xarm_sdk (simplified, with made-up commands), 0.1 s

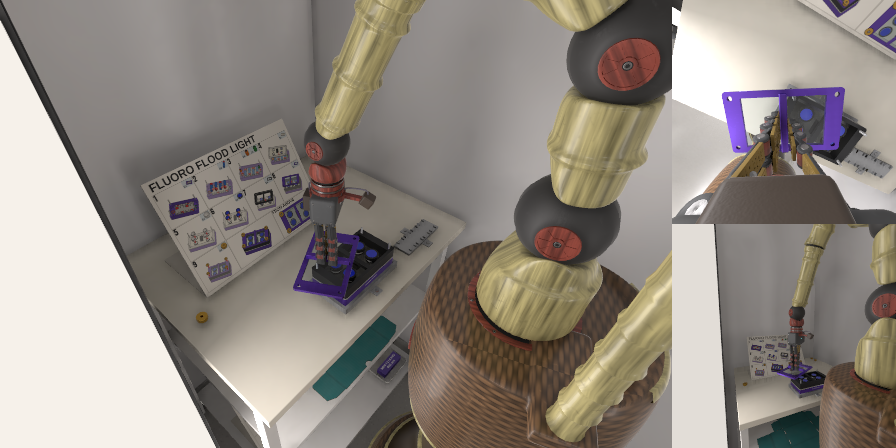R 419 -58 143, 0 1 -100, 17 -98 -1, 11. Base. Camera 166 514 775, 29 -70 -66, -93 -38 0
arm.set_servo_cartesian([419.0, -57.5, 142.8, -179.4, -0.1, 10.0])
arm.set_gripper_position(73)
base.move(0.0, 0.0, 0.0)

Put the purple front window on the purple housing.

arm.set_servo_cartesian([398.6, -107.5, 144.6, -180.0, 0.1, -8.2])
arm.set_gripper_position(43)
